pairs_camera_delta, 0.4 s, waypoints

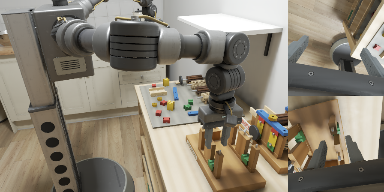R 217 140 647, 4 89 45, -98 12 -14, 40. L 43 -348 1437, 5 89 46, 31 43 -85, 110. Base. Camera 575, -5 -89 -46

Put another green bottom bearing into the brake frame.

R: position x=-1 y=-54 z=+39 rotation rx=-4.5 ry=-20.3 rz=-12.8 grip=-1 | L: position x=+0 y=+0 z=+0 | base forward=+0 left=+0 turn_left=-0.1
